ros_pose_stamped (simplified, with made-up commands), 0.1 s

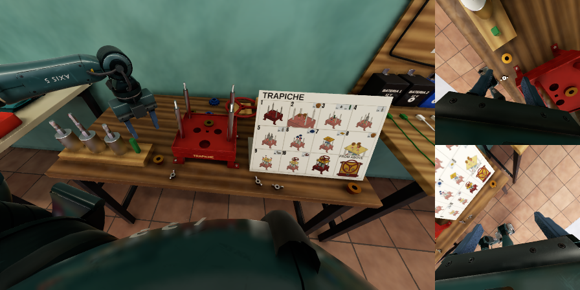R 333 -342 345, 23 -8 -97, -34 -94 0, 110. L 395 381 182, 1 -1 -100, 86 -51 1, 62. Base. Head 19 47. Camera 104 26 534, 64 23 -74, 33 -94 0
right_pose: {position: {x: 0.3332, y: -0.3422, z: 0.3451}, orientation: {x: 0.978, y: -0.172, z: 0.120, w: 0.021}}
right_gripper: {position: 0.1100}
left_pose: {position: {x: 0.3953, y: 0.3809, z: 0.1819}, orientation: {x: 0.869, y: 0.494, z: 0.003, w: 0.005}}
left_gripper: {position: 0.0616}
base: {forward: 0.0000, left: 0.0000, turn_left: 0.000}
head: {pan: 0.340, tilt: 0.828}

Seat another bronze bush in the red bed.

right_pose: {position: {x: 0.3335, y: -0.3420, z: 0.3453}, orientation: {x: 0.978, y: -0.171, z: 0.120, w: 0.021}}
left_pose: {position: {x: 0.3953, y: 0.3809, z: 0.1299}, orientation: {x: 0.870, y: 0.494, z: 0.004, w: 0.005}}
